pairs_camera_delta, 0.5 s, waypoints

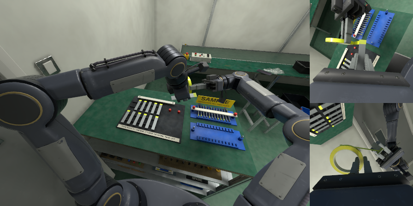R 176 -75 547, -99 14 1, 3 28 -96, 12. L 128 -30 497, 39 36 85, 12 89 -44, 19. Base. Camera 635, 0 -71 -70

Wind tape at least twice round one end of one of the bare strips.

R: position x=+34 y=+99 z=-32 rotation rx=-45.2 ry=+6.6 rz=+0.6 grip=-12 | L: position x=+19 y=-9 z=-7 rotation rx=+7.7 ry=-0.8 rz=-0.2 grip=-19 | base forward=+0 left=+0 turn_left=+0.0
